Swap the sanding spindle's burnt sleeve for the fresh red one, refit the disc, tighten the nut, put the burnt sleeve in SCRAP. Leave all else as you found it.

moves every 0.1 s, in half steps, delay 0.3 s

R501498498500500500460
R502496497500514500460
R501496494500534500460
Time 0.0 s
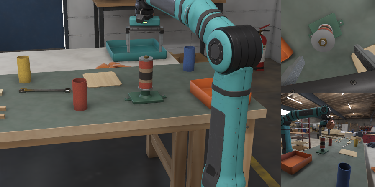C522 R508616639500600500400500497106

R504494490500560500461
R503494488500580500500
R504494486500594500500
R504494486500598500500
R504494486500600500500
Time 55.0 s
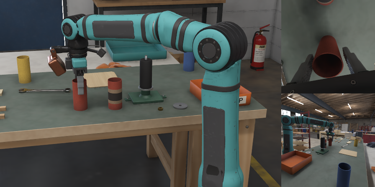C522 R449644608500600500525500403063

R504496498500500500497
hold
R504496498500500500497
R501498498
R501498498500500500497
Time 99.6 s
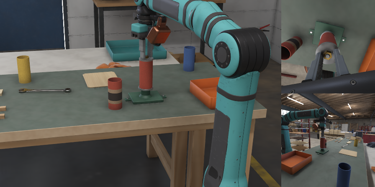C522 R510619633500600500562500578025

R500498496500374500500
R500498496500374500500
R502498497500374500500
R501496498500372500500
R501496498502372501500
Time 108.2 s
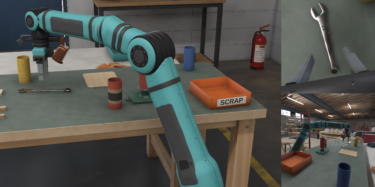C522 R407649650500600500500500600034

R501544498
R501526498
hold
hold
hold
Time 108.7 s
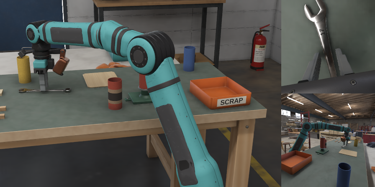C522 R407661650500600500500500600034

R502496497500502500466
hold
hold
hold
R503492499500498500500
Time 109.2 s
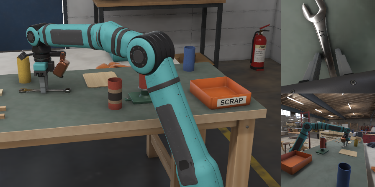C522 R407661650500600500501500600017

R504470498500488500500
R507442497500474500500
R515408491502450501500
R526388488502432501500
R539380486502420501500
R551384487500416500500
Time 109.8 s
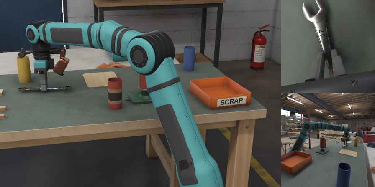C522 R408653650500600500486500599017

R563392489500414500500
R575398492500414500500
R588406495500416500500
R595416495500416500500
R603426497500416500500
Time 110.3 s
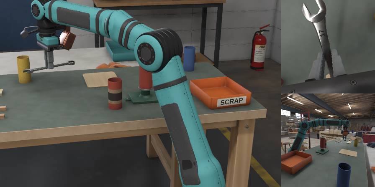C522 R419628648500600500428500570017

R610436497500414500500
R614446498500414500500
R619456498500414500500
R620464499501416498500
R623474498501416498500
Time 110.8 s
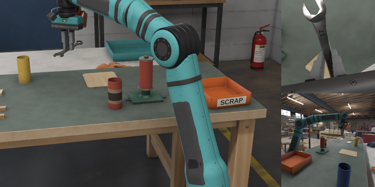C522 R439614647500600500401500517017

R624484497500416500500
R623498496500416500500
R614522495500416500500
R596542493501422498500
R563554494500438500500
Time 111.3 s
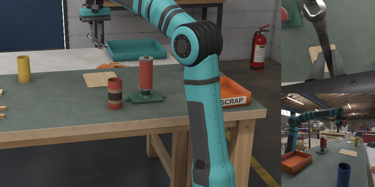C522 R467608648500600500412500453017

R534550495500458500500
R526534492500478500500
R532512489
R543498484
R542496486
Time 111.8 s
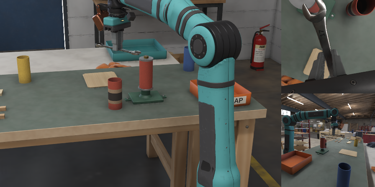C522 R482618647500600500445500416017

R531496491
hold
hold
R509498508500514500500
R516496519500528500500
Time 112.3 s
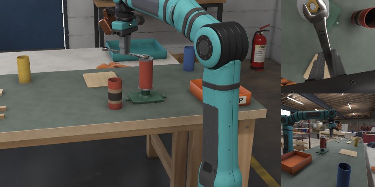C522 R490619644500600500446500416017

R522498525500540500500
R526498526501542498500
R527496524501542498500
R530496523503544499500
R531496522501544498500
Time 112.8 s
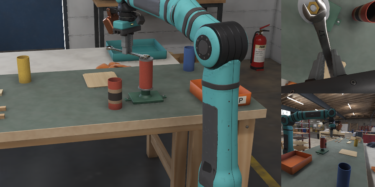C522 R493619648500600499430499429017

R534498521500544500500
R536498518500544500500
R537498516501544498500
R539498512501546498500
R540498511501546498500
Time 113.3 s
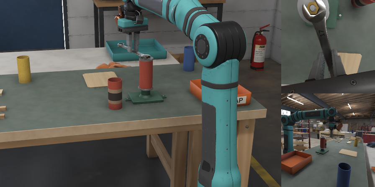C522 R498619652499600500412499453017

R541498509501546498500
R543498506501546498500
R545498504501546498500
R544498501499548497500
R546498498499548497500
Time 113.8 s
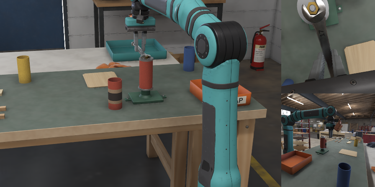C522 R506619655499600500401499488017

R545498495499548497500
R545498492500548496500
R544498490500548496500
R544496485500548496500
R545496483500548496500
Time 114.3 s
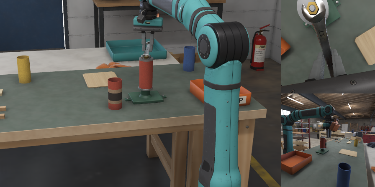C522 R513619655498600500402498522017

R543496480499550497500
R542496477499550497500
R542496474498550496500
R540496473498548496500
R530496478498536496500
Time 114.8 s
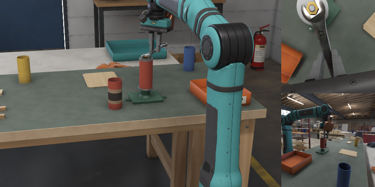C522 R520619653498600500414498550017

R521496485
hold
hold
R507496497499498494500
R501496503499488494500
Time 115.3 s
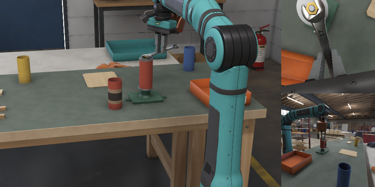C522 R524619650498600501427498568017

R500496504498486496500
R501498506
R508498514
R516496524
R521490534
